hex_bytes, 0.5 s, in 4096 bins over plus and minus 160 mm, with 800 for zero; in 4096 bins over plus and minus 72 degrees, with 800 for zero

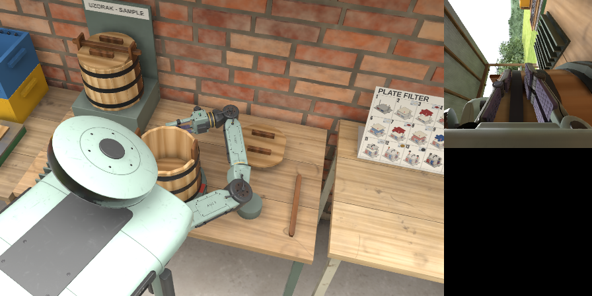R -165 1239 1187, -96 4 -28, 3 100 1, 26. Base. Camera 1423, 2 75 66, 100 -3 0

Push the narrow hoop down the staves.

80A76F7F47FF7F7800C8C800800800
